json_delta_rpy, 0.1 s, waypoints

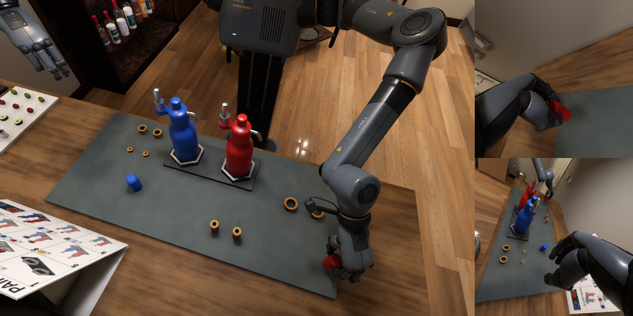R 532 -431 307, 0 0 -100, 51 86 1, 30, tips 17 24 124, 26 70 124, 6 70 125, -13 40 67. L 728 369 89, 0 0 -100, -86 -51 0, 25, tips 17 -26 124, 25 -66 125, 6 -67 125, -13 -42 56. Base. Camera 910 147 704, -54 -13 -83, -28 96 4

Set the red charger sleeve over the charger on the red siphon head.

{"right": {"position": {"x": -0.2, "y": 0.2, "z": 0.9}, "rotation": {"roll": -0.1, "pitch": -0.1, "yaw": -0.1}, "thumb": {"thumb_x": 0.1, "thumb_y": 0.4, "thumb_z": 0.0}, "index": {"index_x": -0.3, "index_y": 0.0, "index_z": 0.0}, "ring": {"ring_x": 0.0, "ring_y": 0.0, "ring_z": 0.1}}, "left": {"position": {"x": -11.8, "y": -19.3, "z": 23.2}, "rotation": {"roll": -0.1, "pitch": 0.0, "yaw": -0.3}, "grip": 0.10, "thumb": {"thumb_x": 1.6, "thumb_y": -14.2, "thumb_z": -3.7}, "index": {"index_x": -1.0, "index_y": 6.7, "index_z": -1.8}, "middle": {"middle_x": 0.0, "middle_y": 7.0, "middle_z": -2.6}, "ring": {"ring_x": 0.2, "ring_y": 0.4, "ring_z": 0.7}}}
